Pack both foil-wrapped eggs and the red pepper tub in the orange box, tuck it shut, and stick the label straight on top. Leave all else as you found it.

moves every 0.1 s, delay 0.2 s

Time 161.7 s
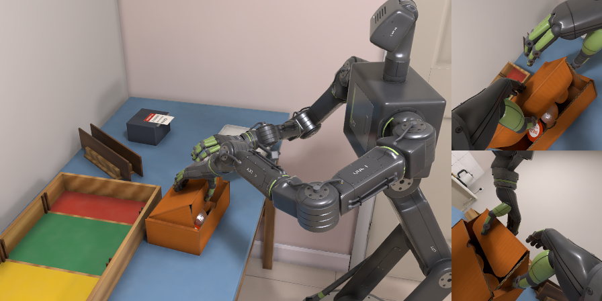C532 R488715575429564471446424464085t515497625i521597626m504597625r488598622l473596606e575724659 L482721546487599503582512444072t517481625i521393624m504395625r487395621l473399604e553673469

hold
hold
hold
L504508499501499505500
L506514498503499511500
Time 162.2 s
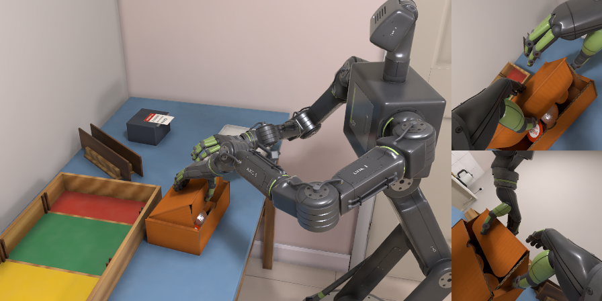C532 R488715575429564471446424464085t515497625i521597626m504597625r488598622l473596606e575724659 L482721546487599503582513444073t516482625i521394624m504396625r487395621l473399604e553673470

L505511498503500508500
hold
hold
hold
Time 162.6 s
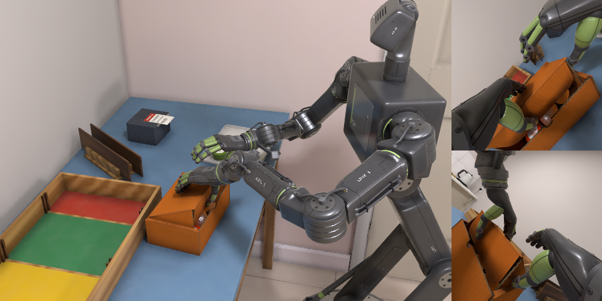C532 R488715575429564471446424464085t515497625i521597626m504597625r488598622l473596606e575724659 L483724546476597507580524446073t516482625i521394624m504396625r487395621l473399604e557678466

R503485515499507502500t500511500i500489500m500488500r500488500l500489503e504501502 L502500500498500496500t500498500i500502501
R505473529498514503500l500489503e508502504 L502499500497500493500t500499500i500499500m500499500
R500480540498514502500t500510500i500490500m500488500r500489500l500487501 L502499500496500492500t500502500m500498500r500498500l500498499
R491493546498511502500t500510500i500489500m500488500r500488500l499493499 L502500500496500491500t500504500m500498500l501499500
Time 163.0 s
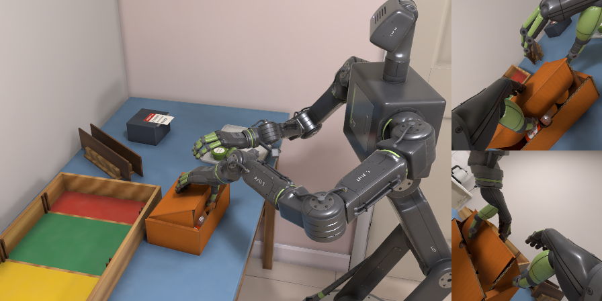C532 R488710581425562477444422470068t515505625i521588626m504588625r488588622l473585610e577725660 L483723546480598505581520445075t516483625i521393624m504395625r487395621l473399604e555677467

R485500548499510502500t500510500i500489500m500488500r500488500 L502501500496499490500t499515499i501503501r500498500l501494497
R484502548499510502500t500509500i500489500m500488500r500488500l500492499 L502503500496499490500t499531496m500501501l500494497
R484502547499510502500t500509500i500487500m500488500r500488500l500489500e511495514 L502504500495500490500t499531494i501504502l499497498
R485502546499510502500t500510500i500489500m500495500r500495500l500493500e510495512 L502505499495500490500t499516496i500504501m500502501l499500500
